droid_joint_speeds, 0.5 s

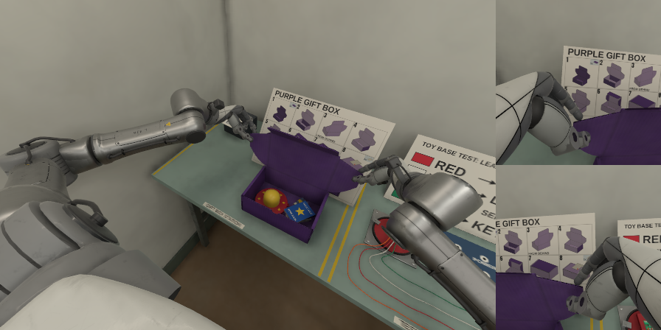R joints 40 32 -50 121 15 -72 100, 628 8 207, 16 63 -76, 98 -19 5, 10, tips 15 32 134, 16 70 136, 7 47 80, -11 44 71. L joints 11 70 -18 120 54 -41 72, 618 352 206, 20 -62 -76, -97 -25 -4, 11, tips 15 -31 134, 17 -69 135, 7 -47 81, -11 -44 72. Torso joints 759. Base. Head 33 46. Camera 122 46 659, 58 38 -72, 54 -84 0

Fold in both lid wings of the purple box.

[0.00, -0.01, -0.04, -0.03, -0.03, 0.03, 0.03, 1.00, 0.000, 0.013, 0.000, 0.002, -0.016, 0.000, 0.000, 0.000, 0.000, 0.000, 0.000, 0.000, 0.00, -0.04, -0.02, 0.00, -0.05, -0.01, 0.01, 1.00, 0.003, -0.012, 0.000, 0.003, 0.016, 0.000, 0.000, 0.000, 0.000, 0.000, 0.000, 0.000, 0.001, 0.000, 0.000, 0.000, 0.00, 0.00]
